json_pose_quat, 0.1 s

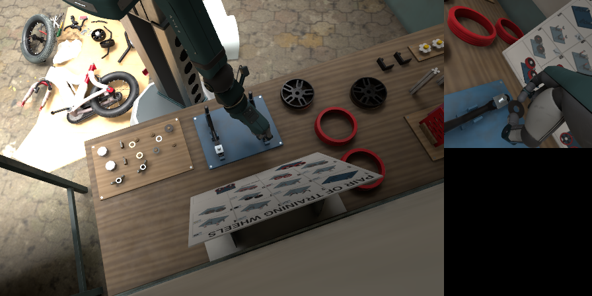R 117 611 60, -4 0 -100, 18 98 -1, 14, tips 18 26 107, 18 65 108, 6 45 64. Base. Camera 417 752 825, -25 -25 -94, -55 83 -7
{"arm": {"position": [0.117, 0.611, 0.060], "rotation": [0.022, -0.091, -0.996, 0.001], "gripper": 0.014, "thumb": [0.018, 0.026, 0.107], "index": [0.018, 0.065, 0.108], "middle": [0.006, 0.045, 0.064]}, "base": [0.000, 0.000, 0.000]}

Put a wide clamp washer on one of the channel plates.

{"arm": {"position": [0.100, 0.632, 0.049], "rotation": [0.026, -0.077, -0.997, 0.000], "gripper": 0.000, "thumb": [0.017, 0.029, 0.105], "index": [0.019, 0.060, 0.105]}}
